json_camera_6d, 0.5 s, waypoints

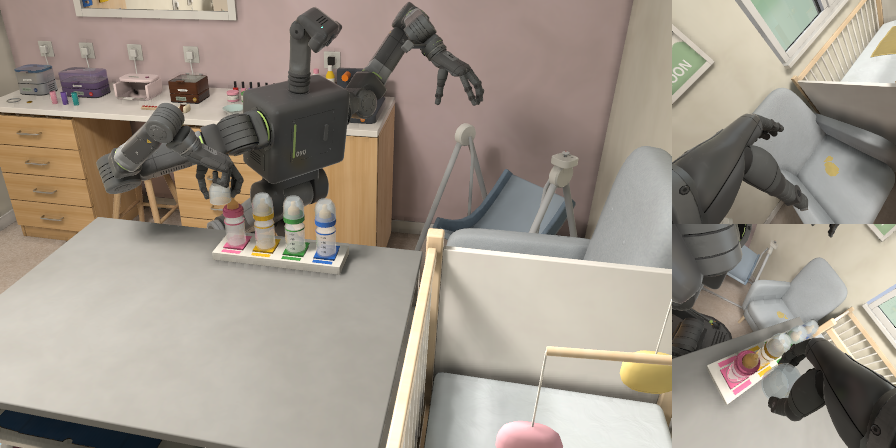R -291 -79 1506, 1 89 46, 97 -13 21, 46, tips 15 16 124, 24 77 126, 6 78 125, -10 42 56, -22 42 51. L 337 -345 1687, 15 92 37, -76 -13 63, 96, tips 15 12 123, 21 -106 124, 4 -106 125, -13 -107 122, -28 -104 102. Base. Camera 848, -2 -88 -47
{"right": {"position": [-0.291, -0.079, 1.506], "rotation": [-0.247, -0.446, 0.861, 0.969, -0.127, 0.212], "gripper": 0.046, "thumb": [0.015, 0.016, 0.124], "index": [0.024, 0.077, 0.126], "middle": [0.006, 0.078, 0.125], "ring": [-0.010, 0.042, 0.056], "little": [-0.022, 0.042, 0.051]}, "left": {"position": [0.337, -0.345, 1.687], "rotation": [-0.626, 0.379, -0.681, -0.764, -0.127, 0.633], "gripper": 0.096, "thumb": [0.015, 0.012, 0.123], "index": [0.021, -0.106, 0.124], "middle": [0.004, -0.106, 0.125], "ring": [-0.013, -0.107, 0.122], "little": [-0.028, -0.104, 0.102]}, "base": [0.000, 0.000, 0.000]}

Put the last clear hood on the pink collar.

{"right": {"position": [-0.273, -0.077, 1.573], "rotation": [-0.467, -0.412, 0.782, 0.884, -0.239, 0.402], "gripper": 0.032, "thumb": [0.017, 0.043, 0.118], "index": [0.022, 0.063, 0.123], "middle": [0.006, 0.065, 0.122], "ring": [-0.010, 0.042, 0.056], "little": [-0.021, 0.041, 0.052]}, "left": {"position": [0.337, -0.345, 1.687], "rotation": [-0.626, 0.380, -0.681, -0.764, -0.126, 0.633], "gripper": 0.096, "thumb": [0.015, 0.012, 0.123], "index": [0.021, -0.106, 0.124], "middle": [0.004, -0.106, 0.125], "ring": [-0.013, -0.107, 0.122], "little": [-0.028, -0.104, 0.102]}, "base": [0.000, 0.000, 0.000]}
